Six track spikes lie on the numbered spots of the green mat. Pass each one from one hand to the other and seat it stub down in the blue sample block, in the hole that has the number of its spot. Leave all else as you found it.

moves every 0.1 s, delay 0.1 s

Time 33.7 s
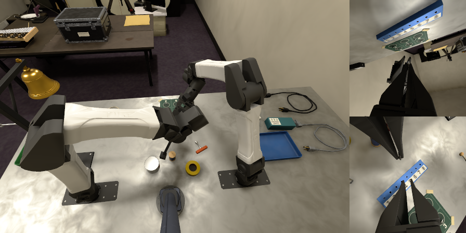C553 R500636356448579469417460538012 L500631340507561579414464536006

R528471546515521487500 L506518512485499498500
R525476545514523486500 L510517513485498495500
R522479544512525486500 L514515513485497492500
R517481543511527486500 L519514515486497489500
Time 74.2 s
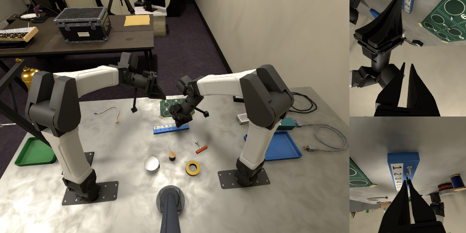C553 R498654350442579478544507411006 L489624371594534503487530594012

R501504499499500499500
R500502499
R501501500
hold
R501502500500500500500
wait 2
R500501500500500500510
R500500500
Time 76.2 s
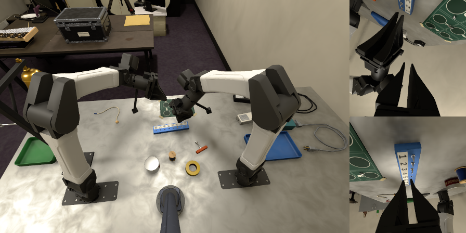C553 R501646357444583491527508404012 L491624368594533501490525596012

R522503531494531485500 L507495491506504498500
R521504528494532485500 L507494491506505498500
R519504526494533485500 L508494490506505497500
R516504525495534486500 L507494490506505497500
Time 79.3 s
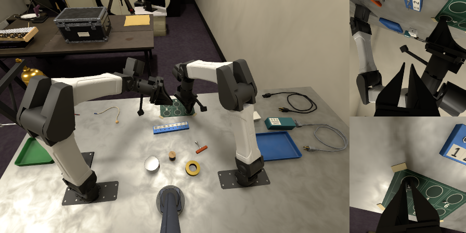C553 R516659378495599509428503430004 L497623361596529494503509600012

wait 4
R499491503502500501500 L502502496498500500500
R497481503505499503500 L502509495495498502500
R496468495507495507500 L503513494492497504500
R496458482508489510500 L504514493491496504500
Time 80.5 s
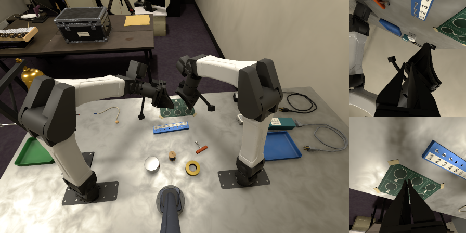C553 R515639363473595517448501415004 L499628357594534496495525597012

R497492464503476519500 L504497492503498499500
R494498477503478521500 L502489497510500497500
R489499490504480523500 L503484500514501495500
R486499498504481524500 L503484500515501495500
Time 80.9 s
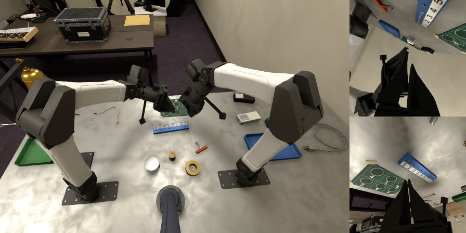C553 R514638354450586510472494404004 L500628356594533499494521597012

R484501504503482524500 L505488498514501495500
R484503506503483523500 L506494498512501496500
R486502506503486521500 L507505498
R489500503503489517500 L507514498502500499500
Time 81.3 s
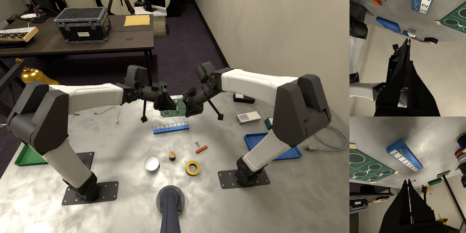C553 R507637356423564499498495400004 L502625356596527502496506600012

R491496502503492512500 L507515498
R492492502503495508500 L507515499
R492493500 L506515498
R493494498499499501500 L504515498
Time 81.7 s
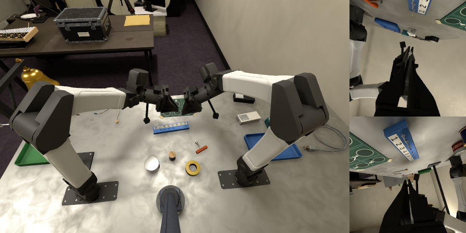C553 R504635356417556495506499400004 L504627356597525503496505600012

L502512498
R495495500
L501506499498499501500
hold
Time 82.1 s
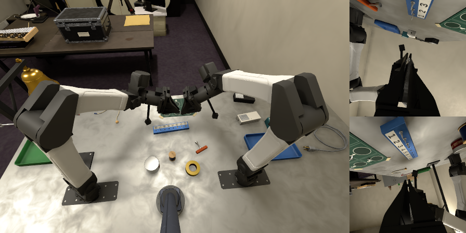C553 R503634355417556494506498400004 L505629355597526502496505600012

hold
R495493497502498501500 L501502496499502500500
R493491494503497502500 L501498494499504498500
R494490494 L501498494
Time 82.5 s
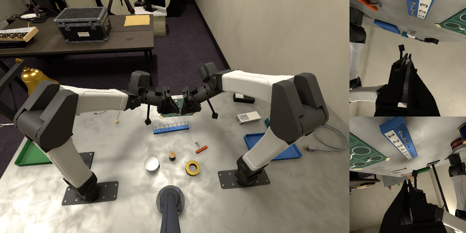C553 R503634355417555493507498400004 L505629355597526502497506600012

L501499496499503499500
R499495498502499501500 L501500498
hold
hold
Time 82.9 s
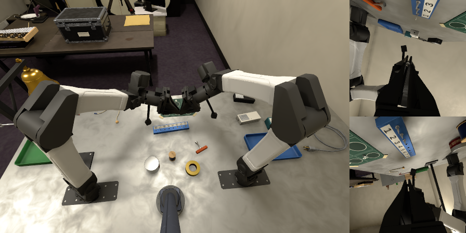C553 R502633354417555493508500400004 L505628354597525499499506600012

R501497500501501500500 L500500501501501500500
R502497501501502499500 L501500501502501500500
R502497501 L501500500502501500500
hold
R501497500501501500500
hold
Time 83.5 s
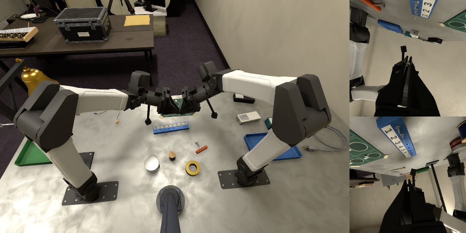C553 R502632354417556495507500400004 L505628354597525499499505600012

L501500501
hold
hold
L500500501501500500494
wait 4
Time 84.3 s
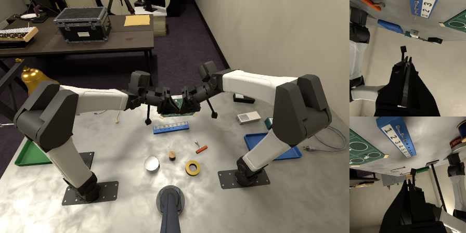C553 R502632354417556495506500400004 L505628354597525499499505600006

R500498500
hold
L501500501501500500497
hold
hold
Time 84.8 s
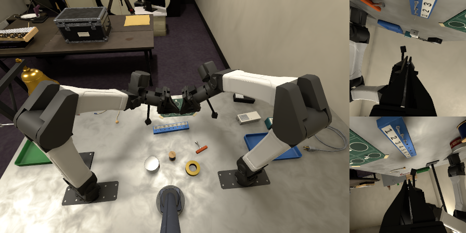C553 R502632354417556495506500400004 L505628354597525499500505600005

R500498500501500500508 L500500501501500500506
hold
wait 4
R505508501500500500500 L498492502502500501500
R509516503499502499500 L498487502504500503500
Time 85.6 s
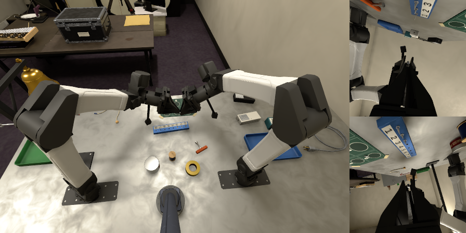C553 R503633355417556495506500400012 L505628355597525499499505600006

R510513510499507495500 L506492497506503508500
R509503519499513491500 L514500494508505513500
R508492525501518489500 L516506490510508517500
R506482529502521489500 L511513492511509519500
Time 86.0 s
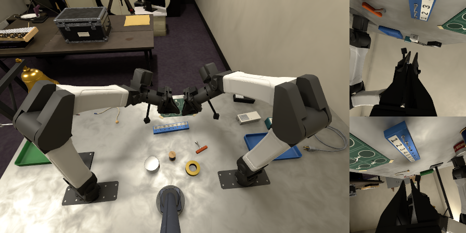C553 R506635358421562503496499400012 L507628352593537497504499600006

R503477529502523491500 L499524495510510520500
R501474529501524493500 L491532497508511521500
R502471530501525495500 L485535499507512521500
R502469530501525497500 L483533500506512520500
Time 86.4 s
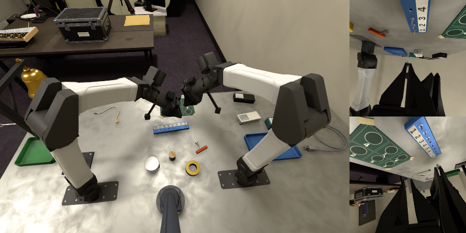C553 R508628369433570525467503406012 L506637350580559491518490598006

R502470527500523500500 L484531500504511517500
R501474521500519501500 L487528499501509513500
R500481514500514501500 L491524499499506509500
R499486510500510500500 L495520499497502506500
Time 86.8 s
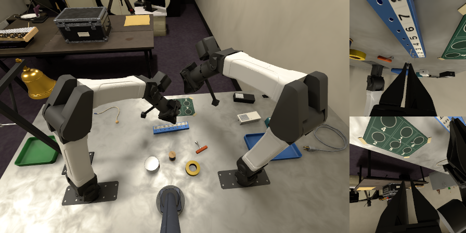C553 R509616378444570544441504419012 L499648349565574483533493594006

R499491507500507500500 L498514499
R499494506 L500510500498500502500
R500497503500502500500
R499499502
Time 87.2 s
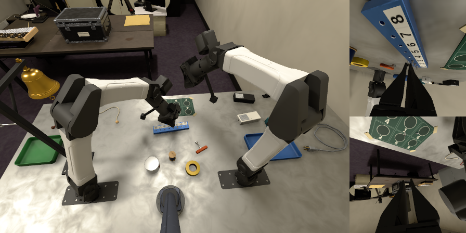C553 R509614380446569548437504423012 L499651349563575481533496594006

R499499501499501500500
L500503501
R498499501
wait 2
L500507501501503501500
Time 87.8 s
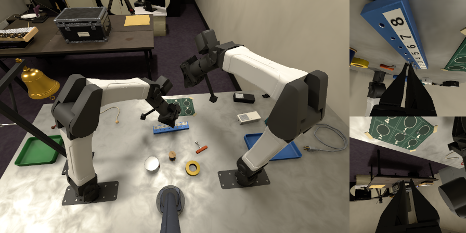C553 R509614380446569548436504423012 L499652349563575481533496594006

L499511501502505501500
L498512501501504501500
L498510499
L498509498499501502500
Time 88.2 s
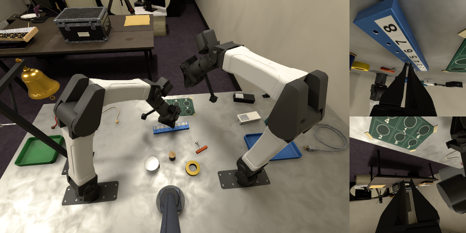C553 R509614380446569548436504423012 L499653349562576480537494593006

hold
L498506499499500501500
L498503500
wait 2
L499502499500500500510
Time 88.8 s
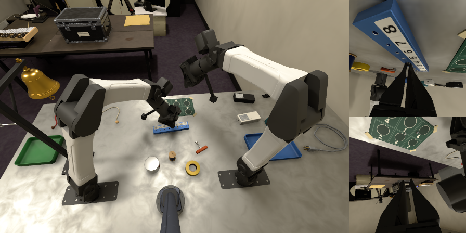C553 R509614380446569548436504423012 L499654349562576480537494593008

L499501500
hold
L499500499
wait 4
L500491501502500498500
L501481501505499497500
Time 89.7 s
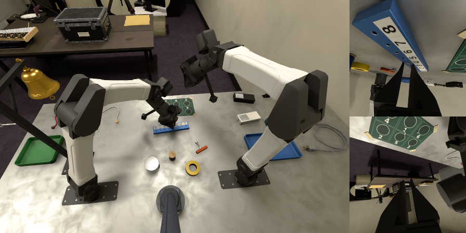C553 R509614380446569548436504423012 L499653349563576481537493593016

L501471499509495497500
R499501500 L499466498512489499500
R494507496498499498500 L497465495514482499500
R489515490497498497500 L495468494514476498500
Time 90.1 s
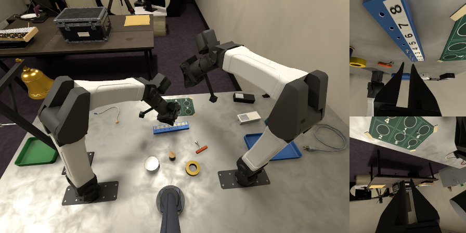C553 R508614379446570547437504422012 L498641349565576502522479595016

R480523482496495495500 L492473494513472496500
R474529478495494494500 L490477496512470494500
R470537482495496493500 L488479499511470491500
R473543493494501493500 L487480503511471490500
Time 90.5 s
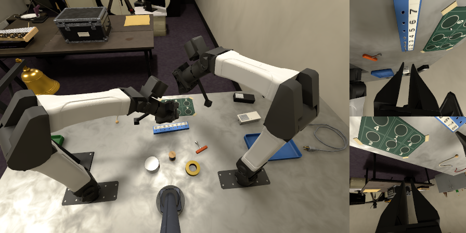C553 R498623373448575541442504419012 L494633348563568538483465592016

R482545513495510494500 L485482508511471489500
R492543531496517496500 L484484510510471488500
R495542539497520498500 L482484510510471486500
R495541540498520499500 L481484509510471484500
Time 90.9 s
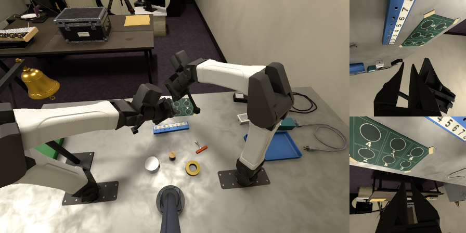C553 R495640382461580545427503431012 L488628352551553567446459573016

R498539534498517499500 L482485506509476485500
R501535526498514498500 L485488505507481487500
R503528515497508498500 L490491503505487491500
R503522507497504498500 L493493502503491493500
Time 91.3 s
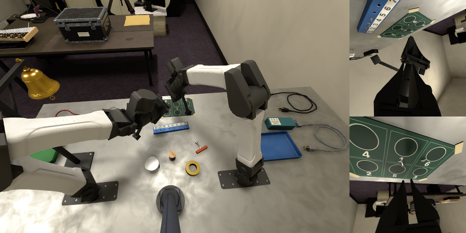C553 R496652389469583546419503442012 L483624355541541582426463556016

R502515502498501498500 L495495500502495495500
R501511501499501499500 L497496500502497497500
R501507502499501499500 L498498499502498498500
hold
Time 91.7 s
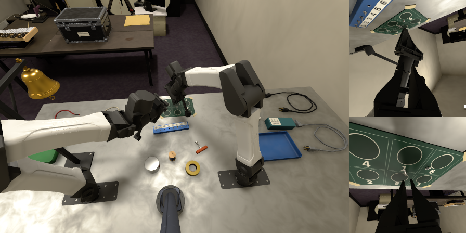C553 R496654389470584545419503442012 L482623355539538584423464552016

hold
hold
L500498499
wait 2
R503510499498500498500
R505515496497499497500
R505517495497498496500
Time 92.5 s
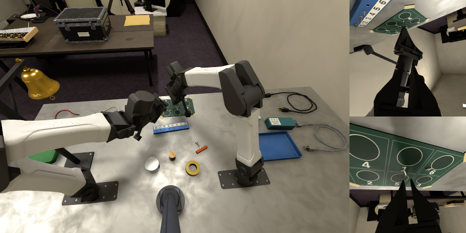C553 R496656389471585544419503441012 L482624355539538584423464552016

R505515495497499497500
R505513496
hold
R504510497498500498500
R503507497
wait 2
R501497499500500500500
R499488501502500502500
R499486502
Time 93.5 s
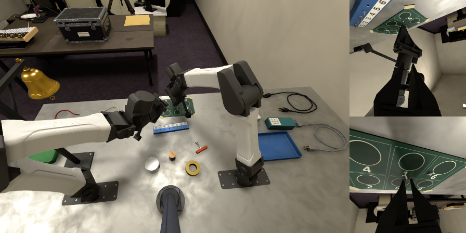C553 R496656389471585544420503441012 L482624355539538584423464552016

hold
hold
R498488503503500502500
hold
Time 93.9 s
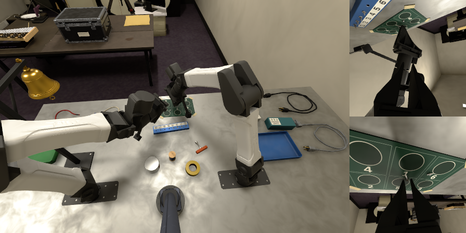C553 R496656388471585544420504440012 L482624355539538584423464552016

hold
hold
R499500499500501501500
R500507497498502500500
R501510497497502499500
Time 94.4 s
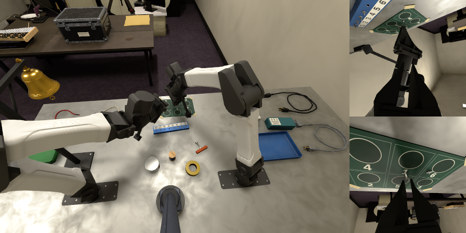C553 R496656388471585544419503441012 L482624355539538584423464552016

R501511498
R501512498
R500509498
R500505500
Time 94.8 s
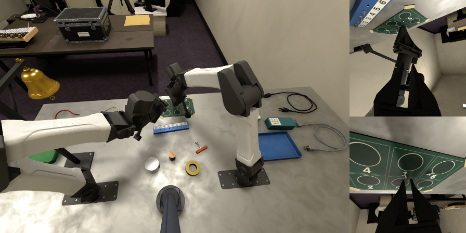C553 R496657388471585543419502442012 L482624355539538584423464552016

R500503500499500500500
R499502500
hold
hold
R499501500500500500494
R500500500
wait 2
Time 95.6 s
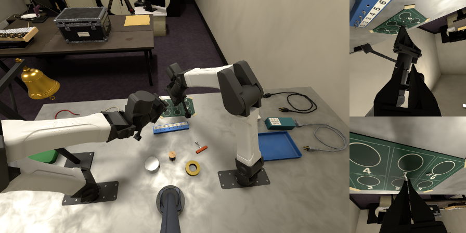C553 R496656388471585543419502442004 L482624355539538584423464552016

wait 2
R498489501502500502500 L504498501501500500500
R497479502503501504500 L508498504503500500500
R501472505497506508500 L512498506504499500500
R505470505489511513500 L514497508505499499500
R509472506480517517500 L516495508506498499500
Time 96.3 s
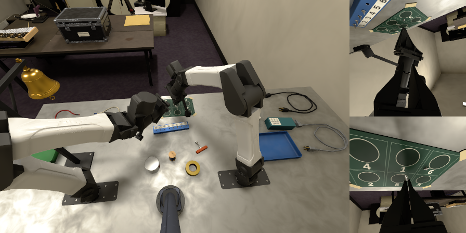C553 R497651388468586540416493447003 L485624356538536585423462551016

R510477504475520517500 L517494509506498498500
R506483498471521516500 L516495510507497498500
R502488491468520515500 L513497511507496499500
R495491484466519513500 L509499511506495500500
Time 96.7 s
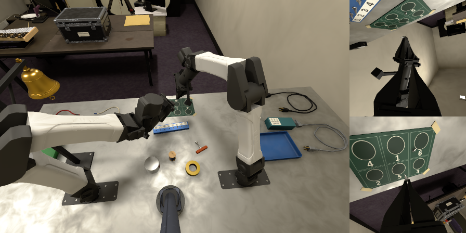C553 R499643388457588520411461477004 L489624359536530589420460546016

R488493480465517510500 L506500511505494500500
R478493474465515507500 L501502515505494500500
R470493469466513506500 L499504518504495500500
R473493471471511504500 L501506517
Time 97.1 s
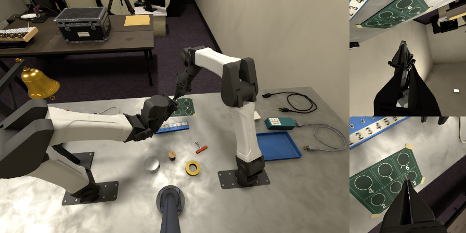C553 R492640378448585491415450515004 L490626363530526592418458539016

R478493476477508502500 L501506514501499500500
R484490481484505501500 L501506511
R489488485490503501500 L501505509
R493492489 L502504508
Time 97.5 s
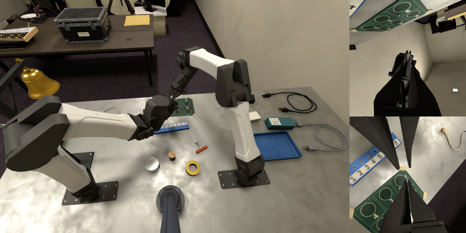C553 R487636371446581477418453532004 L489629367529526592418457538016

R497494493 L502503507
hold
R499495495 L502500505
L502499504
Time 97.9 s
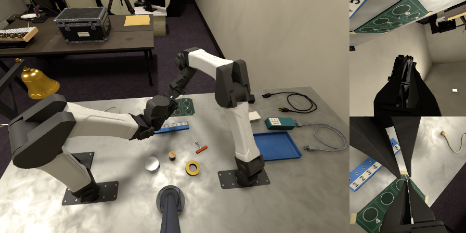C553 R486637370446581476417455534004 L489630368529526592418457537016

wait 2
R499494495498500501500
R500495494496500502500
R499495494
hold
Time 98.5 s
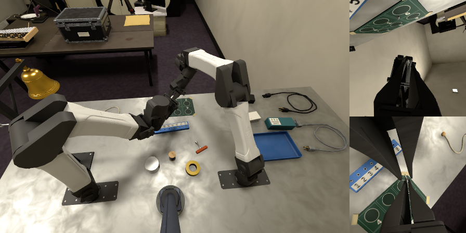C553 R486636369445580474418455535004 L489631368529526592418457537016

hold
hold
R500498497
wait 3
L502498503501501500491
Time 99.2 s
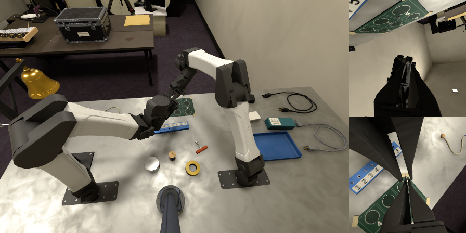C553 R486636368445579474418455535004 L489630368529526592418457537016

hold
hold
hold
hold
L502499503500500499497
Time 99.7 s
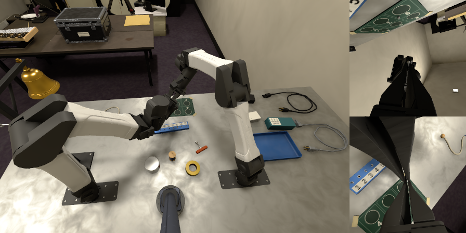C553 R486636368445579474418455535004 L490630368529526592418457538006

hold
hold
R500497497499500501508 L502498503501500500507
hold
hold
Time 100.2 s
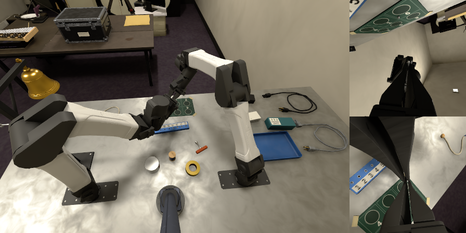C553 R486636368445579474418455535012 L490630368529526592418457538006

L501499503500500499500
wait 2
R502505505500500500500 L503492498499499498500
R505510514501501498500 L504488493497499496500
R508506525504506496500 L501490495491497492500
R513498533507513493500 L500496499484495489500
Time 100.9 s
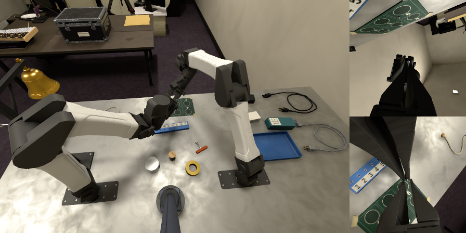C553 R488637372446581476418456536012 L489630366528530591416461539006

R520493535508518490500 L503505498478494488500
R524490534508520489500 L504512494474493488500
R521485530509520488500 L506517487473492489500
R515485524509520487500 L508521481472492490500
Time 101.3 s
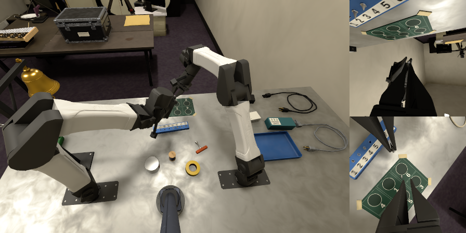C553 R494638382454588491421464550012 L491634364528550582410483540006

R507492513509518484500 L511525473472493493500
R502499505508515483500 L511526468472493494500
R498502498506512484500 L509525471476493497500
R498502498505510487500 L506522477482495499500
